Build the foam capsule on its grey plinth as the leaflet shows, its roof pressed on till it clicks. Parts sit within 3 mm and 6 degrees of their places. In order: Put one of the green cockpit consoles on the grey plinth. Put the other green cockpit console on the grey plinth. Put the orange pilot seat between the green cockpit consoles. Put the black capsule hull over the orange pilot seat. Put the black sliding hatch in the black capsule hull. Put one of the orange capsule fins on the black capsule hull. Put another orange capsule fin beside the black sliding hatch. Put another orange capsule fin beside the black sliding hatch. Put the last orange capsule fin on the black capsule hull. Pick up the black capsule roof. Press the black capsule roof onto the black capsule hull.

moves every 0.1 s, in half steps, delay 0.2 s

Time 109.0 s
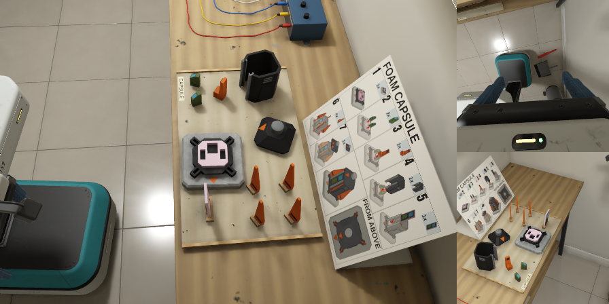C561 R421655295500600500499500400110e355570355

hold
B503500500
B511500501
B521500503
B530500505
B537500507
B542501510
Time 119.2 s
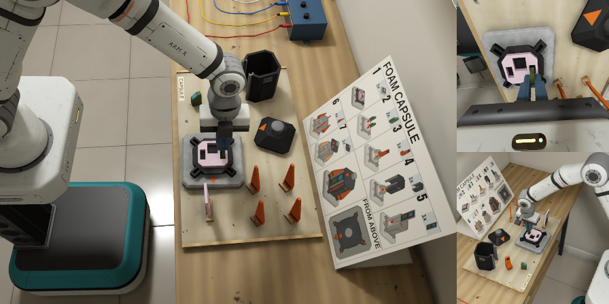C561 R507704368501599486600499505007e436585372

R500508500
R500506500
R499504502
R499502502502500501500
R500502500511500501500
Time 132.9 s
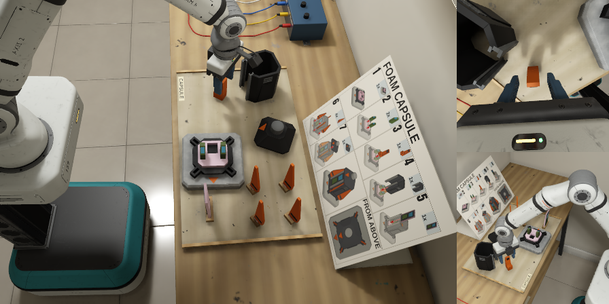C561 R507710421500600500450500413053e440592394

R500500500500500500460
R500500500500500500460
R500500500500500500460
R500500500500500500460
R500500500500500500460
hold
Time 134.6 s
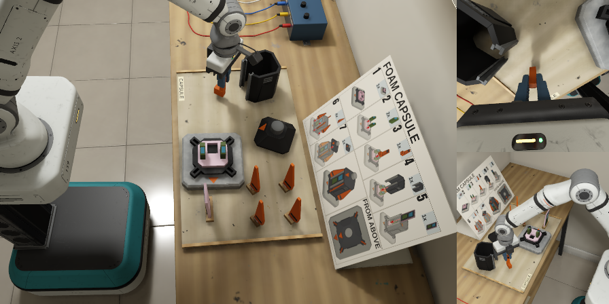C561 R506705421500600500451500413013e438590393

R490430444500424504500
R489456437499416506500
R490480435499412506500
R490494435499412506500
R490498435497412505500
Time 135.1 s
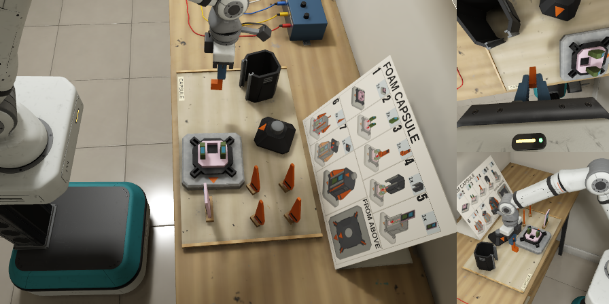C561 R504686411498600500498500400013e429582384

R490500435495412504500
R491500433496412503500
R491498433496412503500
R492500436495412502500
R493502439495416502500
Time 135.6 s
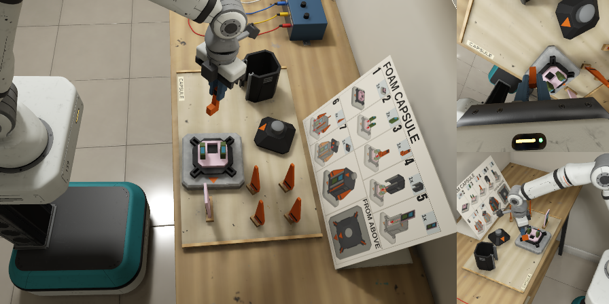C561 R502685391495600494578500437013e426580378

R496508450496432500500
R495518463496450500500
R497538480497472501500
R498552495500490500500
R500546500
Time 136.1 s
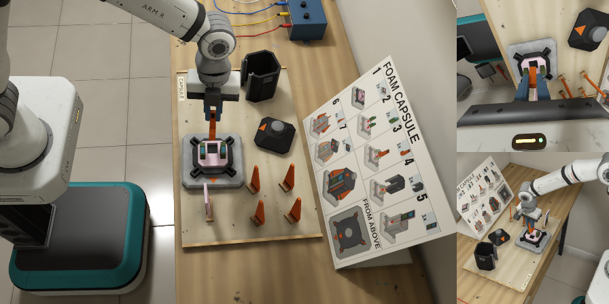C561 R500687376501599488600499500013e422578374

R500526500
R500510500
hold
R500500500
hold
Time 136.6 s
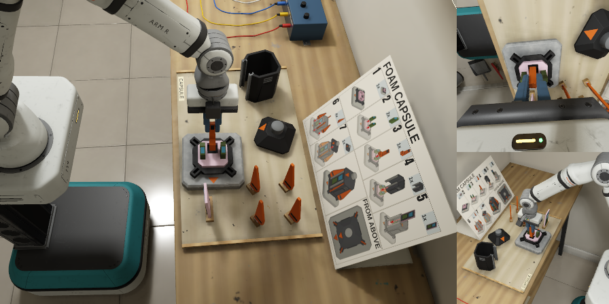C561 R500696376501599488600499505013e427580374

hold
R500504500
R500510500
R500510500
R500508500
R500506500
R501504503
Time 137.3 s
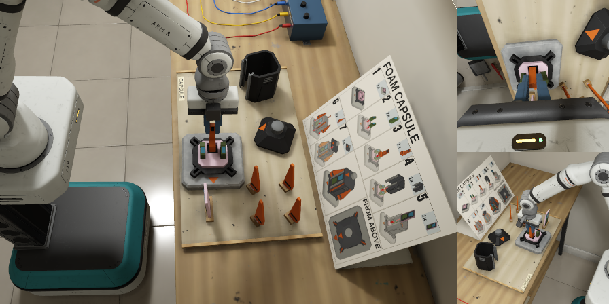C561 R500698376501599488600500505013e428581375

R499502502502500501500
R499500497509500500500
R498500495515500502500
R499502493515500502500
R501504494513500501500
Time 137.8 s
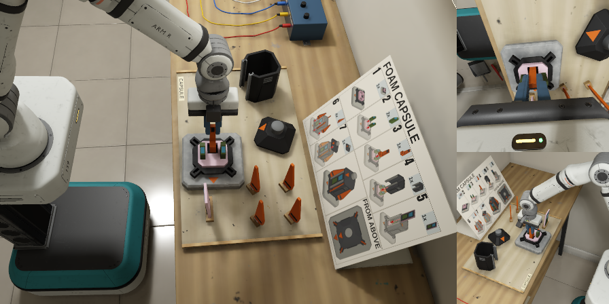C561 R500699376501599489600500505013e428581374

R500506496509500500500
R499508497
R500508500
hold
hold
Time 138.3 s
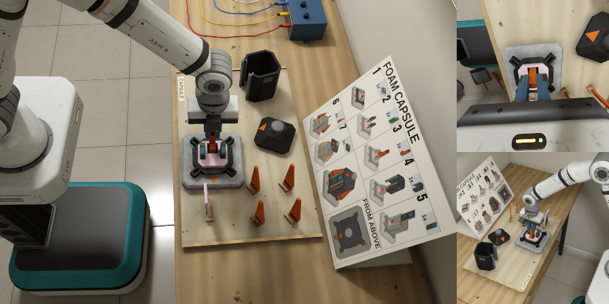C561 R500700374500600500600500505013e429581371

R500500500500500500520
hold
hold
hold
hold
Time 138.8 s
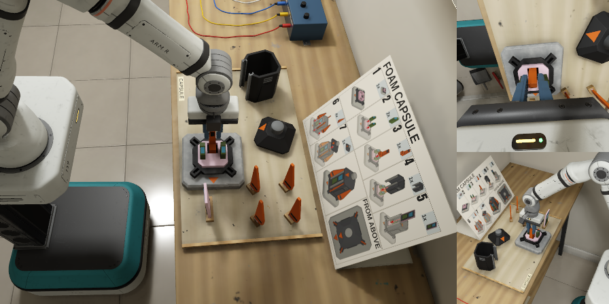C561 R500701374500600500600500505018e430581371

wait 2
R500492500
R500480500
R500458500
R501436503500502500500
R512438520500514500500
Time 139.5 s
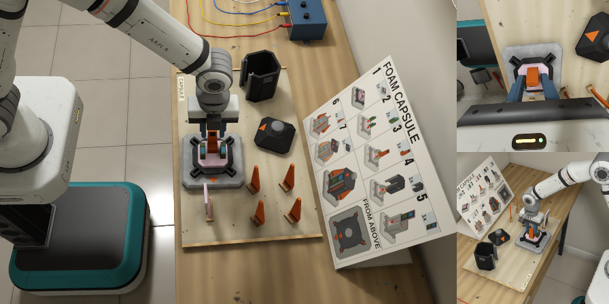C561 R500699374500600500600500505033e429581371

R525456541500528500500
R544478573500546500500
R559492599500562500500
R566500612500570500500
R567502613500574500500
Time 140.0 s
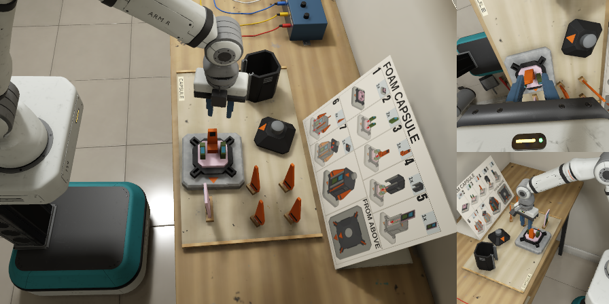C561 R505686383500600500599500484033e426580374

R567500613502574501500
R568500616502574501500
R564510611501572498500
R558522601501566498500
R542526572501546498500
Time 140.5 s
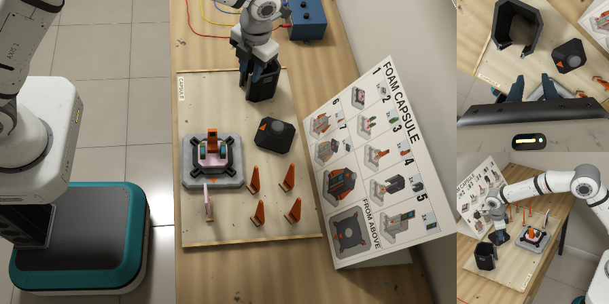C561 R524686414499600500566501425033e442592388

R526526540501526498500
R510516515501512498500
hold
R500500500
hold
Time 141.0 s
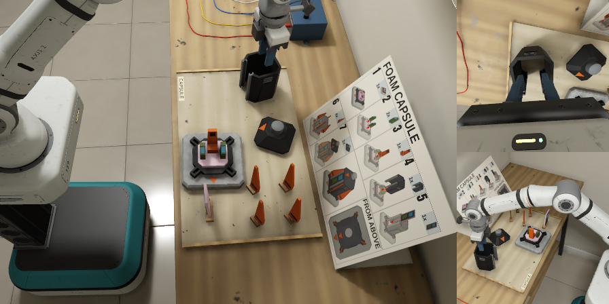C561 R534692430500600500534500406033e452605398

R500500500
R500506500
R500514500
R500530500
R499546502
R497544501
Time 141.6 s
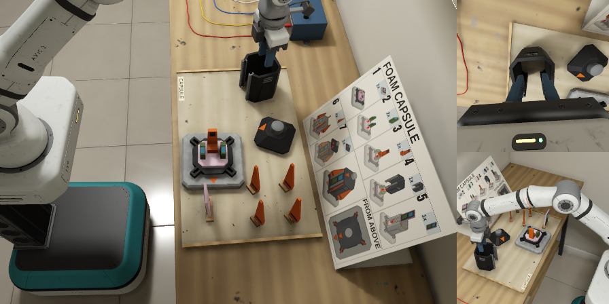C561 R534693430500600500534500406033e452605398

R498528499500500500528
R498512499
hold
hold
hold
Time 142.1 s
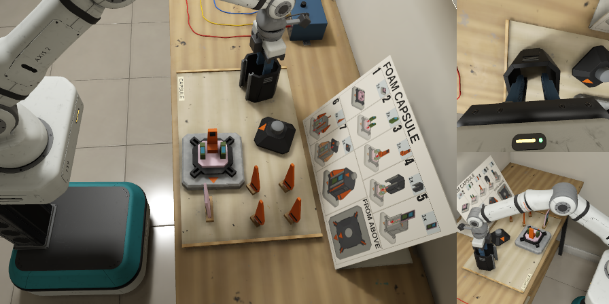C561 R534702430500600500534500406037e454608398

hold
hold
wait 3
R500492500
R500480500
R497452496500498500500
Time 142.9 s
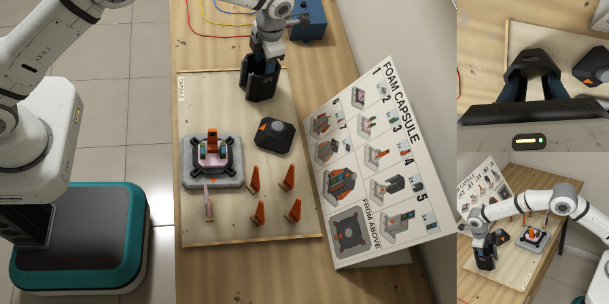C561 R534702431500600500534500406056e454608399

R495428488502494501500
R481410464501480503500
R466404438501462503500
R452404409501446503500
R443412393500436504500
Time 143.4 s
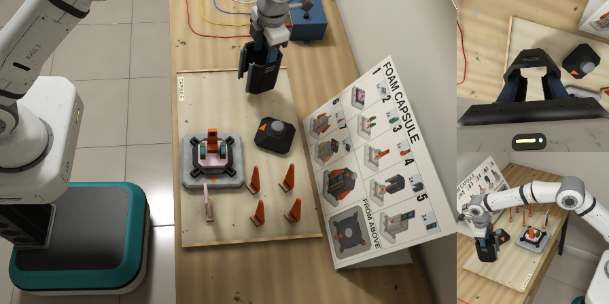C561 R531685425499600501545501410056e449601395

R440436386499432506500
R440462386499432506500
R441484385499432506500
R441496385498432503500
R441500389498434503500
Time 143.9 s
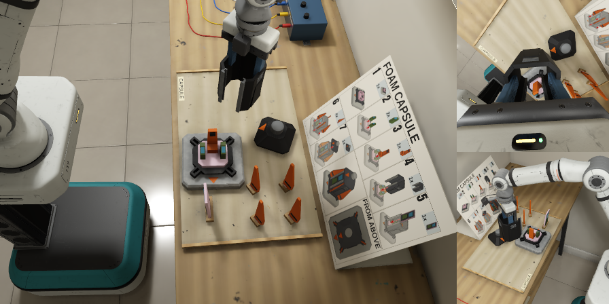C561 R515668396496600500587504452056e432584380

R446502399496438503500
R461508426496454503500
R477520455496474503500
R490544481498488503500
R498564495499496502500
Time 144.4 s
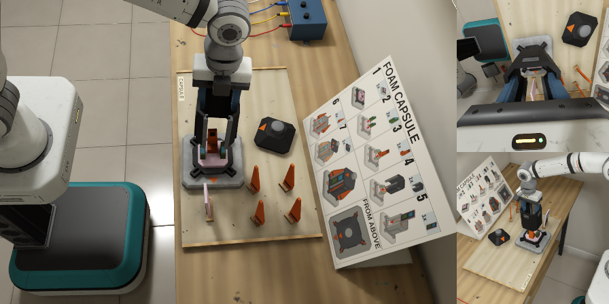C561 R502669372495600495600505502056e419576371

R502574501
R502570501
R500548500
R500526500
R499508502
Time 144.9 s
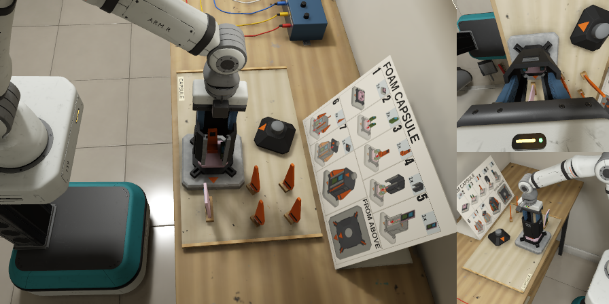C561 R501684370494600495600506505056e425579371

R499502502
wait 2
R500502500
R500506500
R500510500498500499500
R500510500
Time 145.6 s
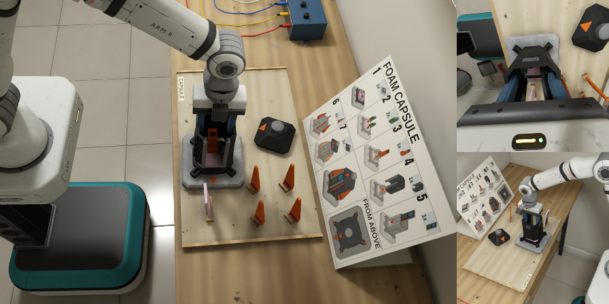C561 R501688370494600494600506505056e426580371

R500506500
R499502497
R496502495
R494502494504500497500
R495504493506500494500
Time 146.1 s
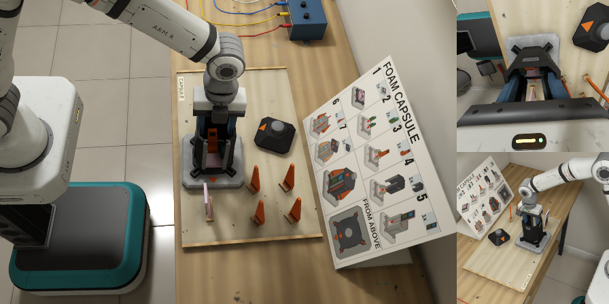C561 R502690370495600494600506505056e427580371

R495506493506500494500
R494506494506500494500
R496508495505500496500
R498508499
R500508500
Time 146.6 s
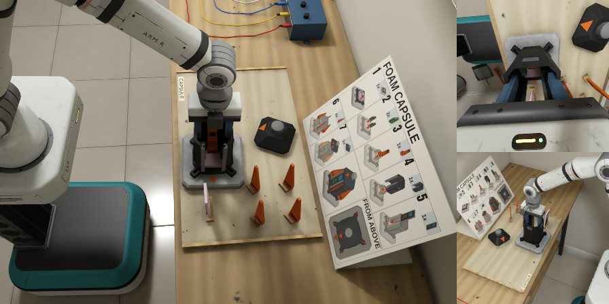C561 R500691369500600499600501505056e425579369

hold
hold
R500500500500500500490
R500500500500500500490
R500500500500500500490
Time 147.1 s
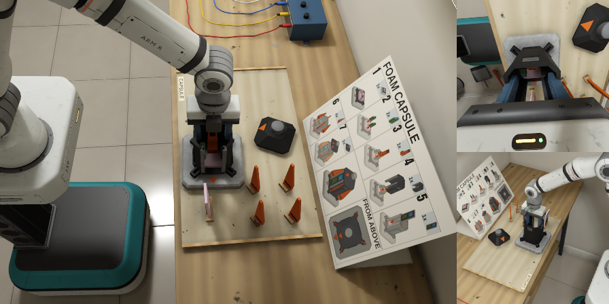C561 R500693369500600500600500505056e425579369

R500500500500500500488
hold
hold
R500498500
R500492500
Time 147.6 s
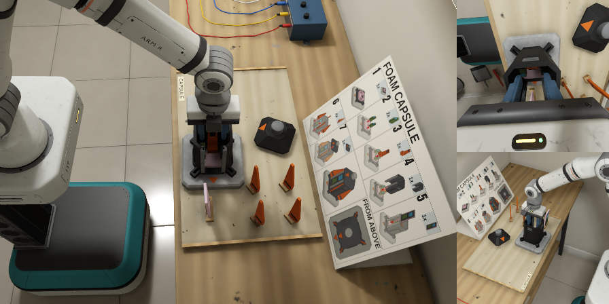C561 R500693369500600500600500505040e425579369

R500482500500500500496
R500462500
R498446499500504500500
R498452495500516500500
R501468487500534500500
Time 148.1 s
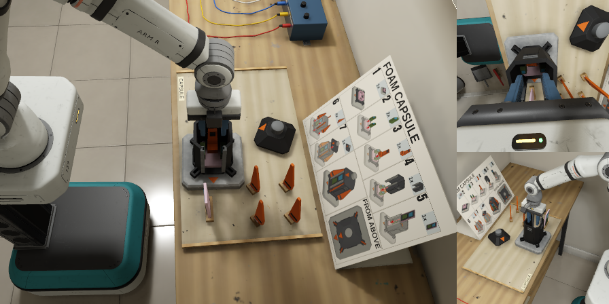C561 R500687369500600500600500504036e423578369

R501486478501556503500
R499496469501574503500
R498500467500582500500
R500500468498584499500
R500500468498586499500
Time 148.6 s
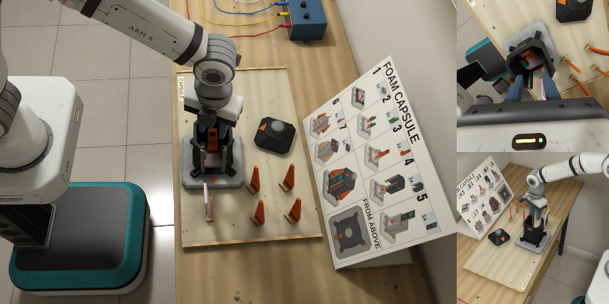C561 R500681364499600501594501465036e420576367

R499500465500586500500
R499500465499586502500
R498500467499586502500
R500500468500586500500
R498498467500586500500
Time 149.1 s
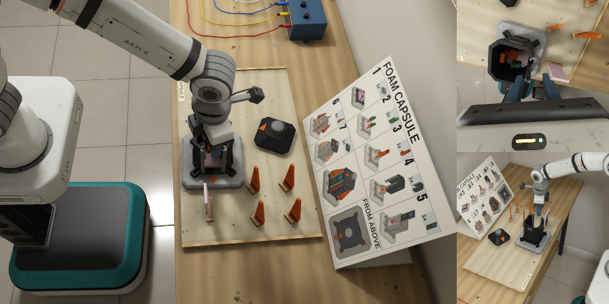C561 R500681354500600500532500405036e420577364

R499498465500586500500
R501500466499586502500
R499502465499586502500
R498502467498586499500
R498506467498586499500
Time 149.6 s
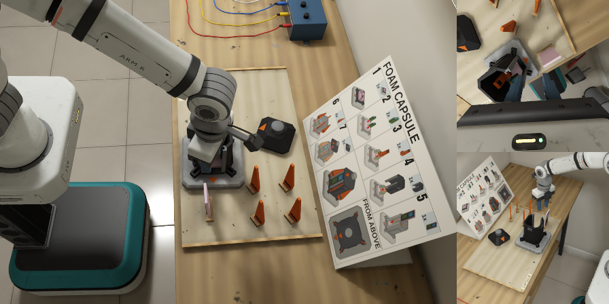C561 R499681345500600501452500412036e420577361

R500516468500586500500
R500536468500580500500
R499550472499572502500
R497546480499552502500
R499530490500528500500
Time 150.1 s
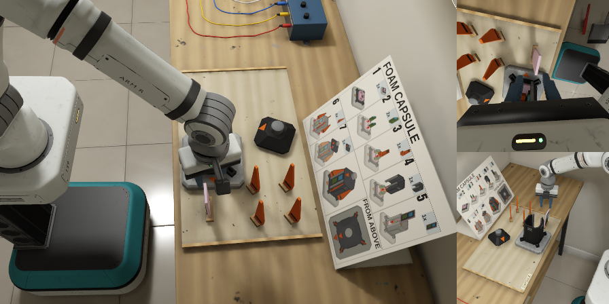C561 R499687336500600501404500471036e422578357

R499512497498512499500
R500502500
hold
hold
R500504500
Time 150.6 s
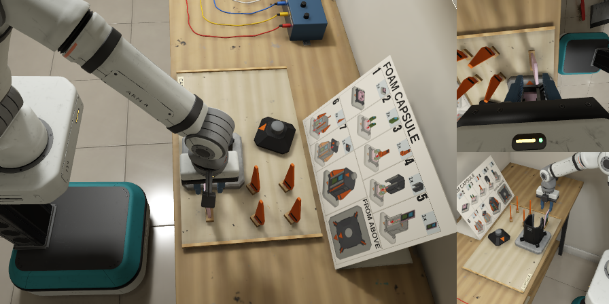C561 R499693334500600500400500491036e426581355

R500510500
R500524500
R500538500
R500546500
R500542500
R500530500501500498500
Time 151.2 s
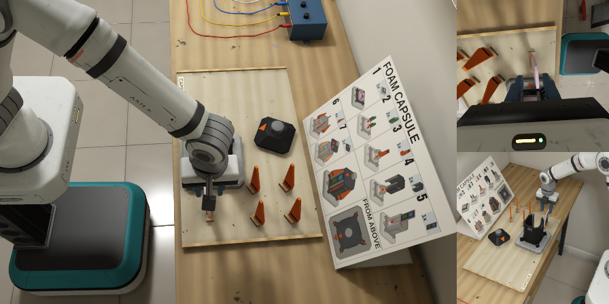C561 R499698334500600500400500491036e429582354

R500516500
hold
hold
R497500501500500500464
hold
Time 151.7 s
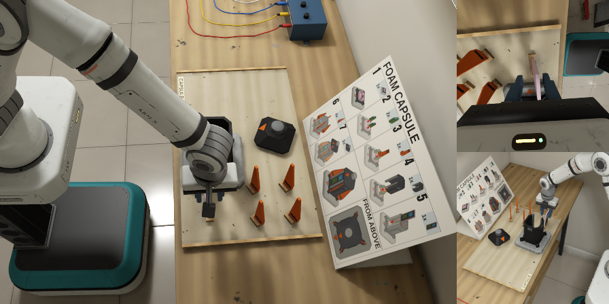C561 R499705334500600500400500491036e432584353

R500498500
hold
hold
hold
R500500500
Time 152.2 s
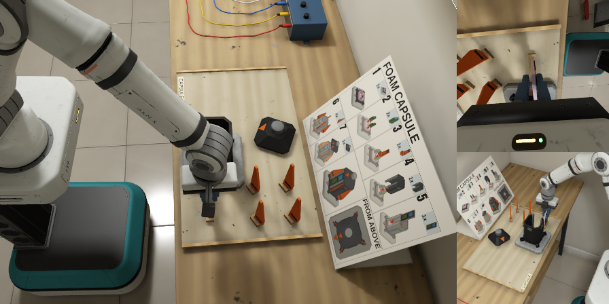C561 R499704334500600500400500491009e432584353

hold
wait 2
R500494500
R500482500
R500456500
R499432502500498500500
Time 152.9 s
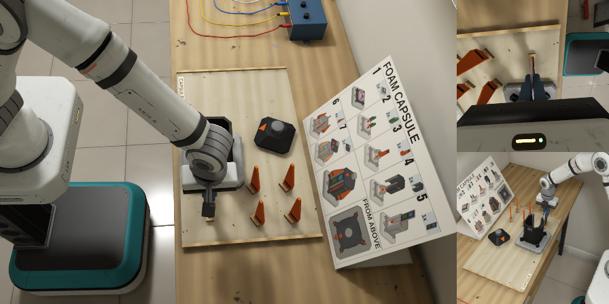C561 R499704334500600500400500491004e432584353

R501416507502486501500
R503406515502468501500
R505404528502446501500
R504404539503430502500
R505406544504420505500
